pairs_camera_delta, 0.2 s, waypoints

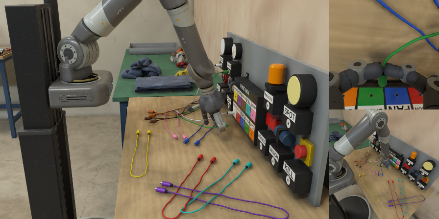R 227 78 1399, 32 84 44, -18 -41 90, 0, tips 0 -14 157, 30 95 176, 0 9 159, -30 95 176. Base. Camera 573, -1 -95 -32

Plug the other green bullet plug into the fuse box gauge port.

position x=+23 y=+14 z=-10 rotation rx=+0.2 ry=-1.1 rz=-0.2 thumb thumb_x=+0 thumb_y=+9 thumb_z=-5 index index_x=+0 index_y=+0 index_z=+0 middle middle_x=+0 middle_y=-14 middle_z=-8 ring ring_x=+0 ring_y=+0 ring_z=+0 | base forward=+0 left=+0 turn_left=+0.0
